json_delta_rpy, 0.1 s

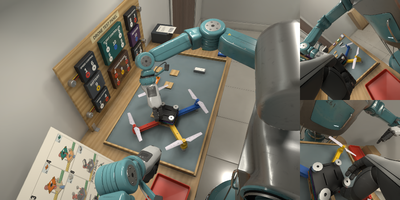R 518 -56 103, 1 -1 -100, -59 81 -1, 30, tips 15 25 124, 23 69 126, 6 70 125. L 396 194 182, 0 0 -100, -8 100 0, 0, tips 21 -44 80, 17 -47 124, 6 -43 74. Base. Camera 234 378 778, 38 -54 -75, -88 -47 -11

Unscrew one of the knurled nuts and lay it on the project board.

{"right": {"position": {"x": -0.4, "y": -0.5, "z": 0.6}, "rotation": {"roll": -0.1, "pitch": 0.0, "yaw": -11.9}}}
